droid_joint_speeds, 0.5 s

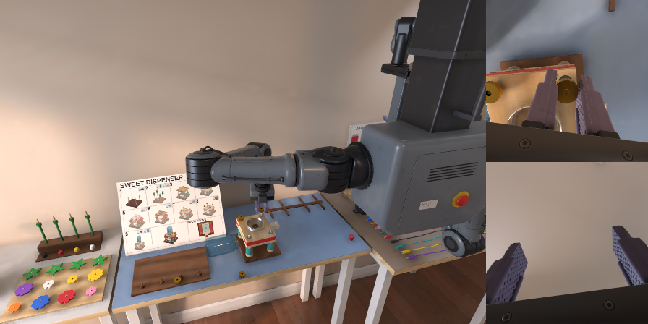R joints -10 6 1 138 -2 -20 -23, 513 -245 413, 95 6 30, 10 87 -49, 94. L joints 92 78 -106 131 -68 -18 -52, 377 337 148, 23 -4 -97, -20 -98 0, 24. Torso joints 448. Base. Camera -555 608 845, 88 -19 -44, -22 -98 -2

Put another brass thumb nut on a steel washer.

[0.00, 0.00, 0.00, 0.00, 0.00, 0.00, 0.00, 0.00, -0.06, -0.01, -0.02, -0.03, 0.07, -0.05, -0.04, 0.85, 0.000, 0.000, 0.000, 0.000]
